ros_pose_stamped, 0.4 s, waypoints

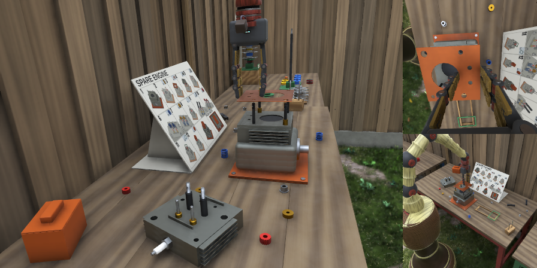R 588 -63 214, -1 0 -100, 100 0 -1, 48. Base. Camera 446 755 381, 32 -89 -33, -95 -31 -7
pose: {position: {x: 0.5883, y: -0.0633, z: 0.2145}, orientation: {x: -0.708, y: -0.706, z: 0.002, w: 0.004}}
gripper: {position: 0.0482}
base: {forward: 0.0000, left: 0.0000, turn_left: 0.000}

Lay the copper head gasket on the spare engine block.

pose: {position: {x: 0.5883, y: -0.0621, z: 0.2039}, orientation: {x: -0.708, y: -0.706, z: 0.001, w: 0.006}}
gripper: {position: 0.0421}
base: {forward: 0.0001, left: 0.0000, turn_left: 0.000}
